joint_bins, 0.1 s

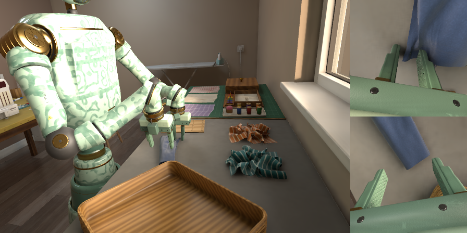R joints 29 20 -42 110 86 -127 9, 385 -81 88, 1 24 -97, 100 -3 0, 70. L joints 32 26 -53 99 79 -120 3, 386 142 13, -4 0 -100, -100 -1 4, 27. Torso joints 370. Base. Camera 670 -792 454, -28 90 -33, 96 27 -8

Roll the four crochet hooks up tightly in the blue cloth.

128 128 128 128 128 128 128 161 128 128 128 128 128 128 128 51 128 128 128 128
